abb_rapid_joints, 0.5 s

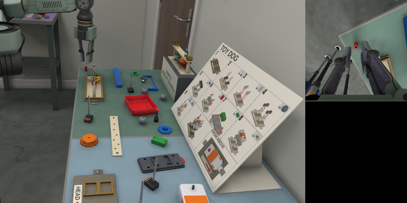R joints -98 102 74 117 72 98 -73, 554 247 63, 0 0 -100, 77 -63 0, 21. Torso joints 545. Base. Camera 276 -950 497, 42 78 -46, 90 -43 10
MoveAbsJ [-97.9,102.0,74.3,117.3,72.0,97.7,-73.1], vmax, fine, tool0;
g_MoveTo 21.0;
Set_torso [545.2];
Set_base [0.0,0.0,0.0];

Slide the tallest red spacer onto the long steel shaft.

MoveAbsJ [-98.2,100.7,76.5,118.9,74.1,96.2,-73.6], vmax, fine, tool0;
Set_base [0.1,-0.3,0.0];
